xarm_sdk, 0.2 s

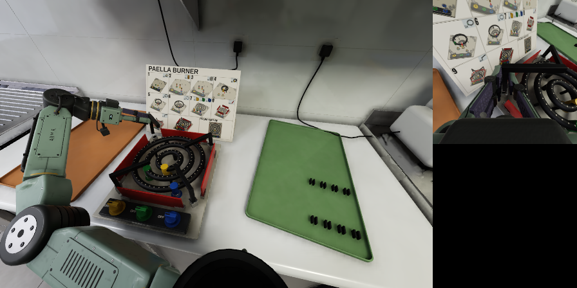R 705 399 127, 56 -65 -51, -68 -71 16, 11. Base. Head 11 43. Camera 237 16 490, 72 14 -68, 20 -98 0
arm.set_servo_cartesian([705.0, 398.9, 126.9, 163.0, -57.8, -29.2])
arm.set_gripper_position(81)
base.move(0.0, 0.0, 0.0)
head.move(11.4, 43.0)

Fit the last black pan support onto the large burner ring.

arm.set_servo_cartesian([703.8, 397.1, 116.9, 161.7, -57.8, -28.1])
arm.set_gripper_position(0)
base.move(0.0, -0.2, 0.0)
head.move(11.2, 43.0)
